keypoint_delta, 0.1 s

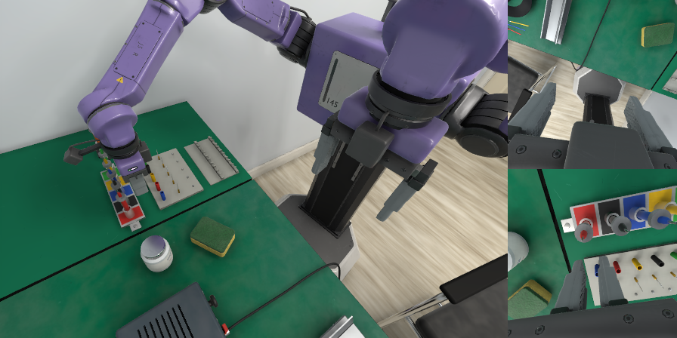R -242 500 377, 0 100 0, -57 0 82, 20. L 155 261 215, 0 100 0, -70 0 71, 94. Base. Camera 600, 6 74 67, 100 -7 0

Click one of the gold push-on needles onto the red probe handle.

R554502538499500505504500497 L501500500499499501499499500 B500500500
